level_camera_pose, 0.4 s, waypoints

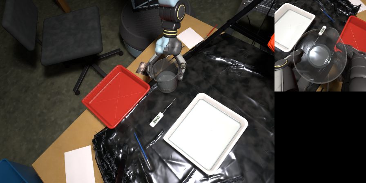R -14 832 483, -17 80 -58, -96 -1 27, 105, tips 0 -67 176, 30 58 178, 0 62 178, -30 57 178. Camera 985, -16 89 43, 98 18 0
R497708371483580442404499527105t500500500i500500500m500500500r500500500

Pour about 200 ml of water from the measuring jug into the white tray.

R497707371483580442404499527092t500528499i500485500m500482500r500486500
